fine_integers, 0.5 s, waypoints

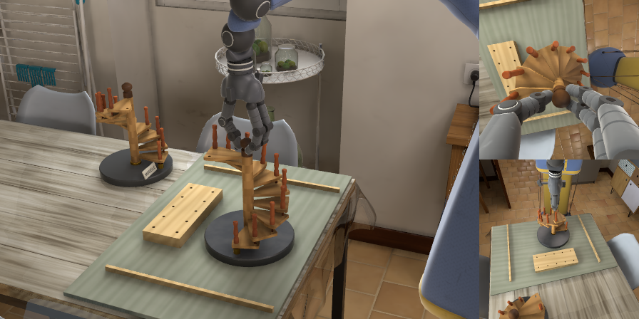R 698 -24 1046, -6 3 -100, -100 -1 6, 21, tips 0 -22 177, 15 21 178, -15 21 178. Base. Camera -166 1087 1735, 55 -69 -46, -79 -61 -3
69765,-2381,104631,22090,-21947,-979,2086,0,-2203,17668,1517,2124,17765,-1517,2142,17841,0,0,0

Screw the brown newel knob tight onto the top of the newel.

69749,-2339,107748,22078,-21955,-1002,7191,0,-4808,17615,1517,4659,17777,-1517,4556,17773,3,6,-1
